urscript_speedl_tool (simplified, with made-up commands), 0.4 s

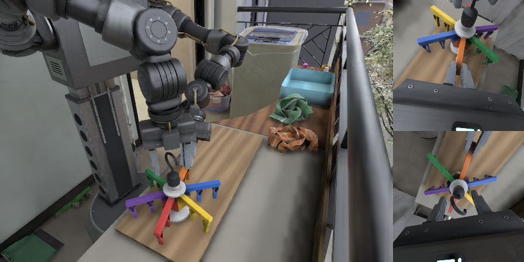R -68 357 417, 0 100 -2, 96 0 29, 60. L -41 432 519, -18 69 -70, -97 0 24, 12. Camera 525, -1 53 85, 100 3 0

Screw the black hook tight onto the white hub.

right: speedl(in_tool([0.001, -0.001, 0.000, 0.00, 0.00, 1.07]), a=5)
right: rq_move(246)
left: speedl(in_tool([0.000, 0.000, 0.000, 0.00, 0.00, 0.00]), a=5)
left: rq_move(255)
